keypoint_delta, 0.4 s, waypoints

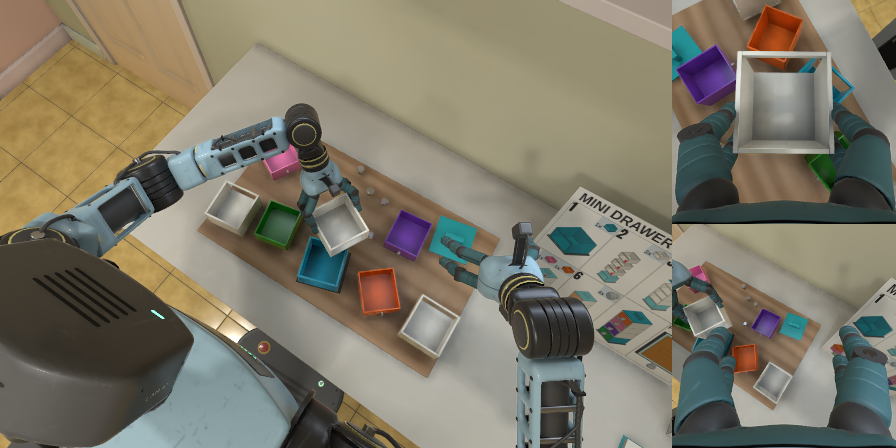R 243 665 209, 0 77 64, 100 0 -1, 112, tips 19 -66 131, 19 66 131, -19 66 131, -19 -66 131. L -12 868 365, 24 87 -43, -88 0 -48, 89, tips 19 52 131, 19 -53 132, -19 -53 132, -19 53 132. Base. Camera 1855, 0 93 36, 100 0 0

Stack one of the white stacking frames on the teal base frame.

R500500500t500500500i500500500m500500500r500500500 L514502480463500522457500447t500475500i500541497m500542497r500460498
